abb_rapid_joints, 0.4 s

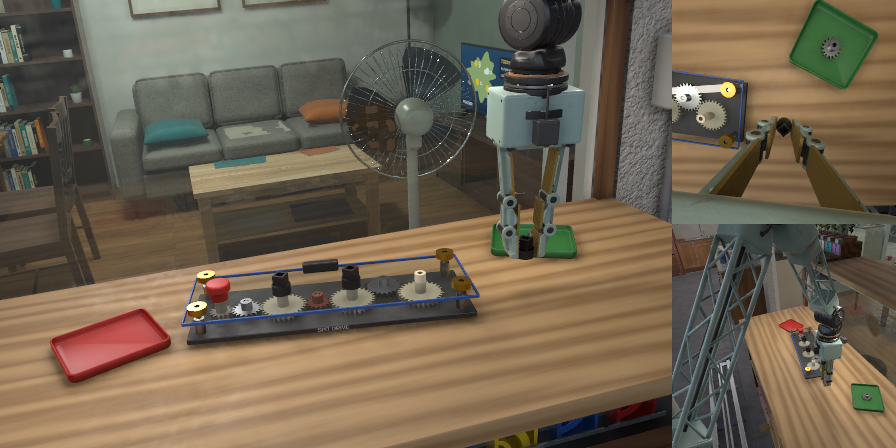R joints -26 30 122 2 28 35, 591 285 87, 0 2 -100, -19 -98 -2, 28. Torso joints 125. Base. Camera -227 786 495, 91 -22 -36, -26 -96 -7
MoveAbsJ [-26.4,29.6,121.7,2.3,28.0,35.3], vmax, fine, tool0;
g_MoveTo 28.4;
Set_torso [124.9];
Set_base [0.0,0.0,0.0];

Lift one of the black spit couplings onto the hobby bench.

MoveAbsJ [-24.8,33.1,124.4,0.2,22.4,35.5], vmax, fine, tool0;
g_MoveTo 0.1;
Set_base [-0.1,0.1,0.0];
